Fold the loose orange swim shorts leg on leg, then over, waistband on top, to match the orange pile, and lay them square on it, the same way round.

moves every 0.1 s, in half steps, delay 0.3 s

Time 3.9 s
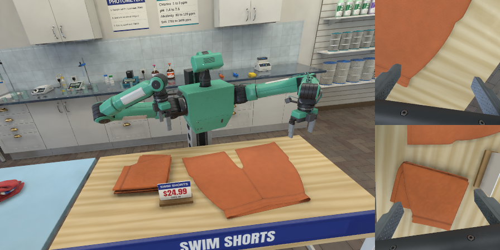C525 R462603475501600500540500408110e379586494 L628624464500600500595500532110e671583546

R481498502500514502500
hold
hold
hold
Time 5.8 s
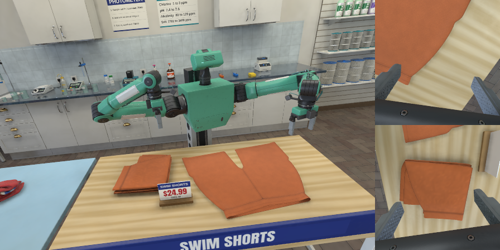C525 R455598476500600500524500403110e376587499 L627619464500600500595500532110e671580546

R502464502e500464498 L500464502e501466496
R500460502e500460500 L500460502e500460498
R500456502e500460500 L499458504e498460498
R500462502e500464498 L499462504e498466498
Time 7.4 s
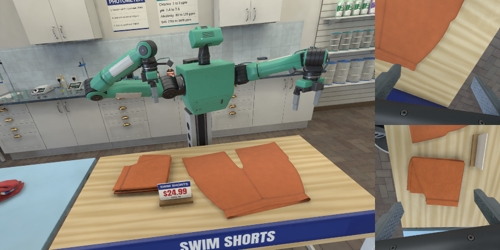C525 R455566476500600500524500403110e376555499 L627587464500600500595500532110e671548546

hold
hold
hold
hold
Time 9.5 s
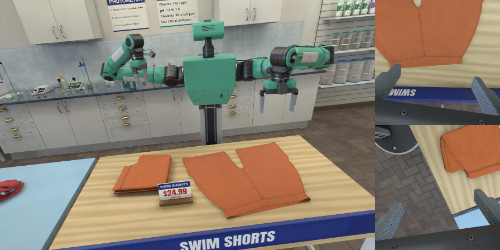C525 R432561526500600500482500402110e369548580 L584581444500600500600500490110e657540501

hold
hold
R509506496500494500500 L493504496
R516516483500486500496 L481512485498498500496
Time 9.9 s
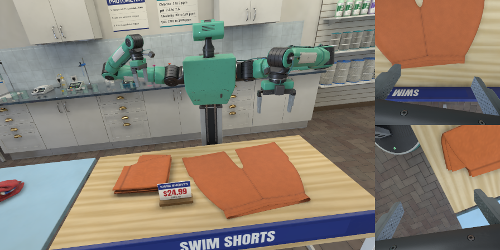C525 R431561527500600500480500402110e369548582 L583582444500600500599500489110e657540499

R522524474500480500500 L474520480
R523526472500478500494 L472522479498496500494
R527530473500478500500 L470522479
R529530474498476500496 L468522476498496502496
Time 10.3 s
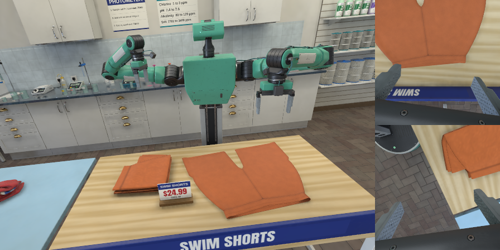C525 R433562526500600500485500401109e369547580 L581582443500600500599500489109e655541498

R529534474498474500500 L467526476498496502500
R531538472500472500497 L467528474498496500497
R533540471500470500500 L465532474496496499500
R533542471498470502496 L463534473496496501496
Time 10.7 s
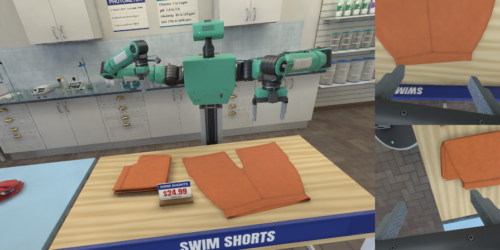C525 R438569519500600501502501400099e370545575 L574588437500600499600500492099e649542493

R533546473498470500500e511488461 L465536474498496502500e461510475
R534548475500468500496e511488460 L465536474498496502496
R534550477500466500500e512494456 L463538473496494499500
R536554477498466500496e512498456 L463542473496494499496
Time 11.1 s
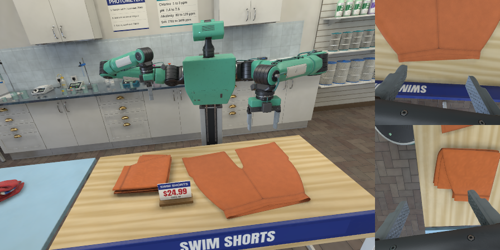C525 R444578513500600500523500403092e372543567 L566595431500600497600499495092e642545488

R538556478498464500500 L463546473496496501500
R537558480500464500496 L467546474498496502496
R537560484500464500500 L467546474498494502500
R536562486498464500496 L469548474496494499496
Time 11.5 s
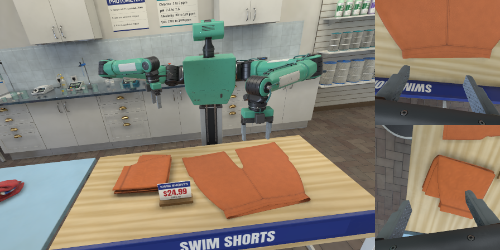C525 R451589507500600500546500411084e374541558 L558603425501600495600499499084e634547483

R535564490498464500500 L468550476496496499500
R535566492500464500496e520512449 L470550479496496501496e458524484
R534566493500464500500e522514450 L472552479496494501500
R536566494498464500496e524518450 L474552480496494501496
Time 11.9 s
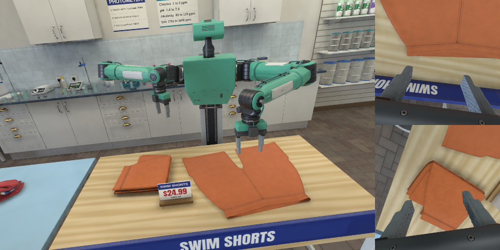C525 R459602503500600500568500427076e378543548 L551614419501600494600499503076e625553478

R533568497500466500500 L475554482496496499500
R533568501500466500496 L477554483496496499496
R530566503500466500500 L477552483498494502500
R530566505498466500496 L479552485498494502496
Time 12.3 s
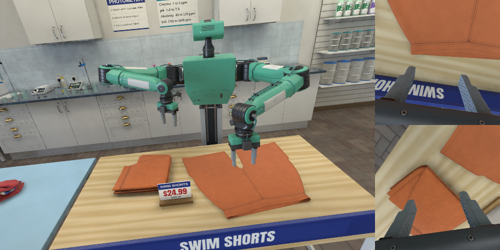C525 R466617501500600500585500447068e382546537 L544625414501600492600500507068e617558475

R529566507498468500500e526526459 L482552488496496501500
R528564511500470500497 L484552488496496499497
R528562511500470500500 L486550489498496500500
R526562510500470500497 L486550491498496500497e464528498
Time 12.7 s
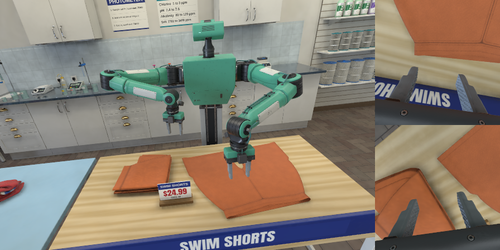C525 R472631501500600500595500470060e387552528 L539637409501599490599500510060e610565474

R522558511500474500500 L488546491496496501500
R522556513498476502500 L489542493
R521552515498476500500 L493540494498496500500
R519548515500478500496 L493538494498496500496
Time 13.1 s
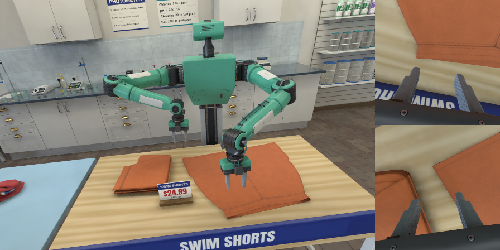C525 R478645503500600500600500492054e392559520 L536648407502599488599499513054e603571473

R516544512500480500500 L495536495
R514538511500484500500 L495528497498498502500
R508520508500490500500 L498516500
hold
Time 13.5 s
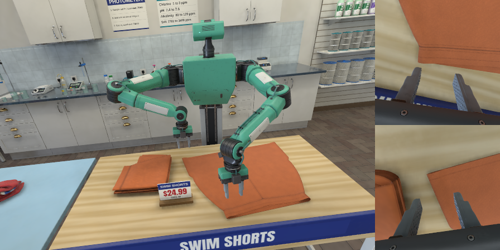C525 R482657505500600500600500509050e397566515 L534658405502599487599500516050e599577473

R503498503
hold
hold
hold
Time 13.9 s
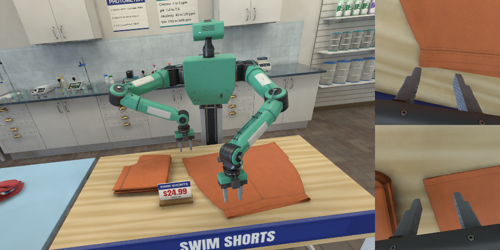C525 R484662506500600500598500517050e399569513 L533662404502599486599500517050e597580473

hold
L501496504
hold
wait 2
R502508502 L502506500
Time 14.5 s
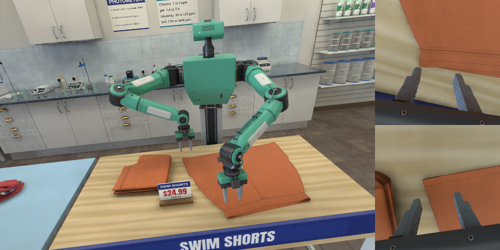C525 R484662506500600500598500517050e399569513 L533662404502599486599500517050e597579473

R504518501e508504492 L502514500
R506524501e515512489 L502524500
R506526499 L500528500
R506530501 L500530500e473518500
R508532502 L500528500
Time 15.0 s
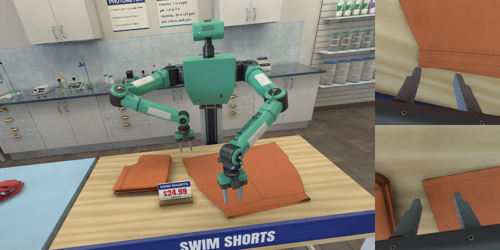C525 R484664507500600500598500517050e400570512 L533663404502599486599500517050e596580473

R508532502 L500528498
R508530502 L502530500
R506526501 L500526500
R504520501 L500518500
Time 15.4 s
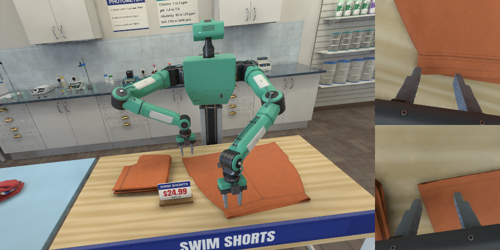C525 R486670506500600500599500517050e403574510 L533670403502599486599500517050e594583474

R503510503 L502510500
hold
R502498500
hold
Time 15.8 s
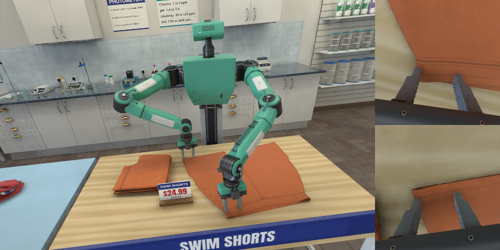C525 R487676506500600500599500517050e404578509 L532676403502599486599500517050e591588475

L502496502
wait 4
R502500502
R502502502 L502500502
R502504502 L502504502
R502504502 L502506502
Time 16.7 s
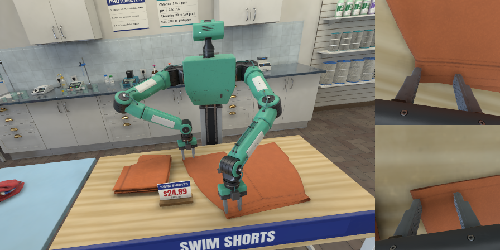C525 R487677506500600500599500517050e405578509 L533676402502599486599500517050e591588475

R500504502 L502504502
R500504500 L500504502
R502504500 L500504502
R502504502 L502504502
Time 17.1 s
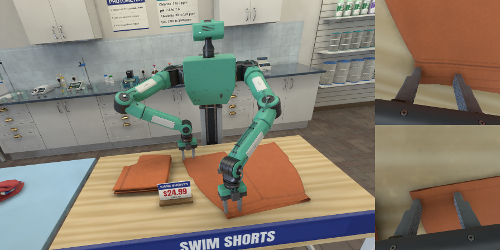C525 R487678506500600500599500517050e405579509 L533677402502599486599500517050e590589475

R502504502 L502504500
R502504502 L502504500
L502504502
hold
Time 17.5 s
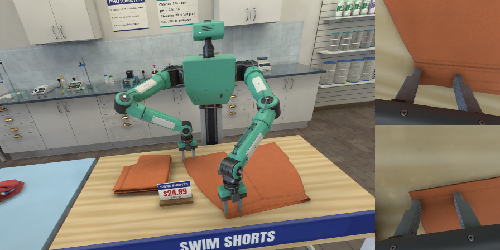C525 R487679506500600500599500517050e405580509 L533678402502599486599500517050e590590475

hold
R500500502
R500502502
R502504502 L502504502
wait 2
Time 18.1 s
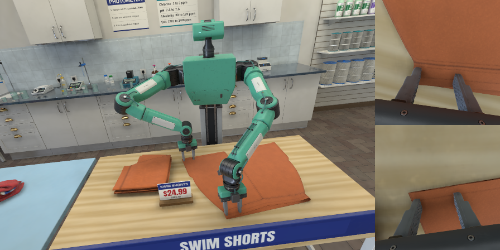C525 R487679506500600500599500517050e405580509 L533679402502599486599500517050e589590475

L502506500
R502504502500500502495 L504506501500500500495
R503504503 L505504503
R506502501500500500495 L507504504500500500495
R508504502 L509504504
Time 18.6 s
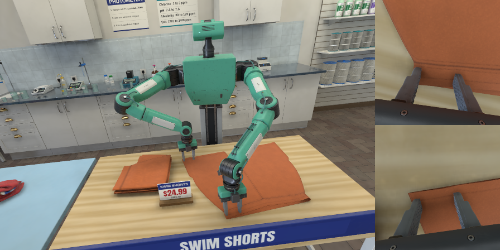C525 R487680506501600500599499517047e405580509 L533679402502599486599500517048e589590475

R507504504500500502495 L510506502500500500495
R507502504 L510506502
R507504504500500500495 L510504502500500500494
R507504504 L512504503
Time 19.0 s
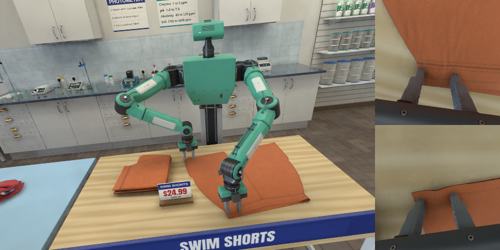C525 R488680506501600500599499517040e406581509 L533679402502599486599500517041e590590475

R507502504500500500495 L512506503498500500495
R509504504 L512504503
R509504504500498502495 L512504503500500500495
R507504504 L512506503
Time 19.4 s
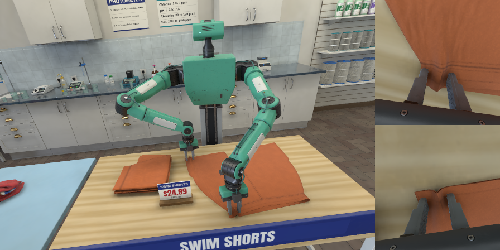C525 R489680506501600499599499517030e407581508 L534679402502599487599500517030e591590475

R505504503502500500495 L510506502500500500495
R507502504 L511504505
R508504502500500500495 L509506504500500500495
R508504502 L512506503
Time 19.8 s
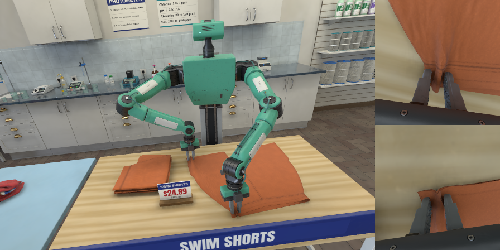C525 R490680507500600499598500517016e408582507 L536679403502599486599500517016e593590475

R507504504500500500495 L510504502500500500497
R507504504 L512504503
R505504503500500500495 L510506502
R505504503500500502495
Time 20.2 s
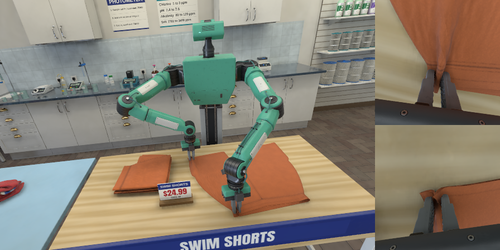C525 R492680507501600500599500517010e409582507 L537679403502599486599501517009e594590475

hold
hold
hold
R502504502500500498490
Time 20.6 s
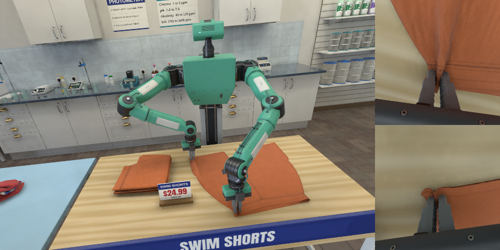C525 R492680507500600499599500517005e410582506 L537679403501599486599501517009e595590475

hold
hold
L508504502
hold
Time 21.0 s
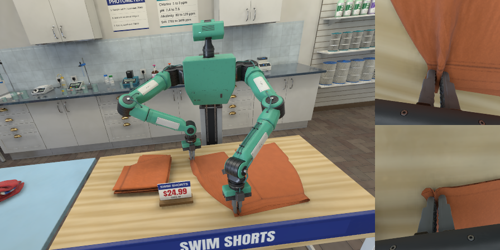C525 R492680507501600500599500517004e410582506 L537679403501599486599501517009e595590475

L506506501
hold
hold
hold
L506504501
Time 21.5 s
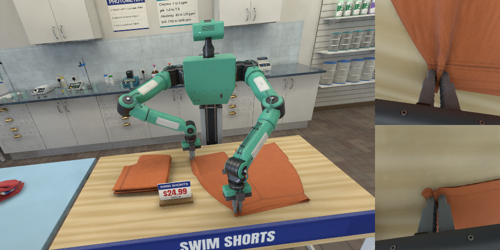C525 R492680507501600500599499517004e410582506 L538679403502599486599501517009e595590475

hold
hold
hold
L504506501
hold
hold
L506504501
hold
L504506501
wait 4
L506504501
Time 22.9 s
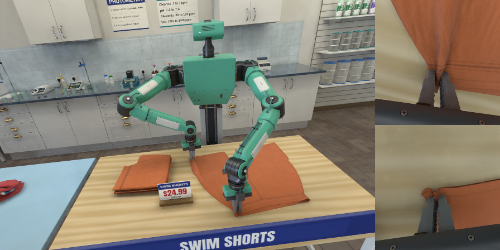C525 R492680507501600500599499517004e410582506 L538679403502599486599501517009e595590475

hold
L504506501
hold
hold
L504504501
hold
L504506501
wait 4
L504504501
hold
hold
L504506501
hold
hold
L504504501
hold
L504506501
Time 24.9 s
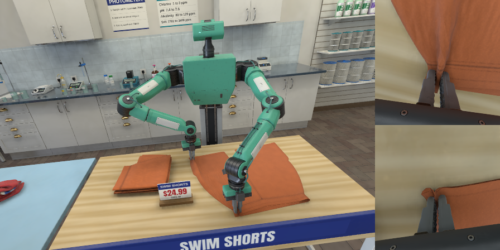C525 R492680507501600500599499517004e410582506 L538679403502599486599501517009e595590475

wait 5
L504504501
hold
hold
R502490502502500502500 L504498501498498498500
R502478502 L506492501
R503466503 L505486503
R505460503 L505480503
R507456504 L503476503
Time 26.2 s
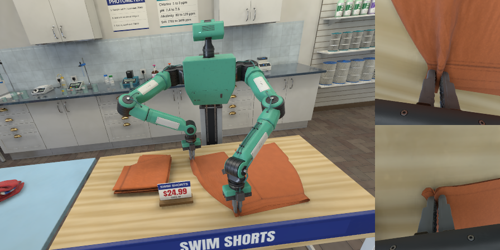C525 R492678507500600500599500517004e410582506 L538678403503599486598500517009e595590475

R510452502 L505474503
R514450503 L507474504
R518448504 L507474504
R519446504 L507474504
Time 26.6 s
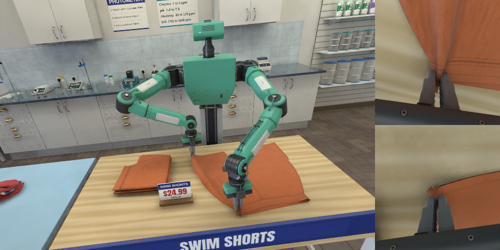C525 R493670507500600500599500517004e409577505 L538675403503599486598500517008e597587475

R521444505 L509472504
R525446506 L511472505
R527446506e520464484 L513472505
R531448507 L513472505e511482498
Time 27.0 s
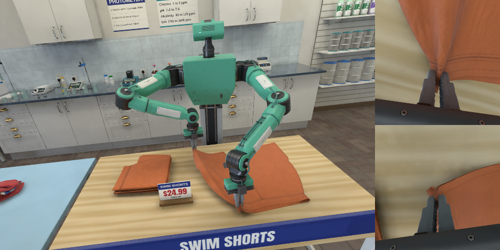C525 R497659508499600500598500517004e410572504 L540669404503599486598500517008e600584474

R534448506 L513472505
R535450508 L513474505
R537454508 L515476506
R539458509 L517476506
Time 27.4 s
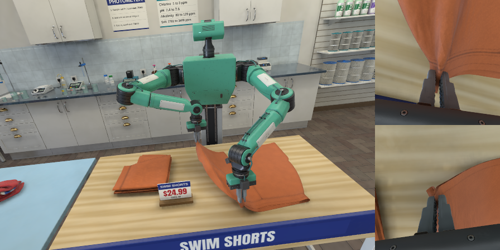C525 R503648509499600500598501517004e415565501 L542664404503599486598500517008e605581474

R539460509 L517478506
R537464507 L515480506
R537468507500500498500 L515482506
R535472508 L513484505
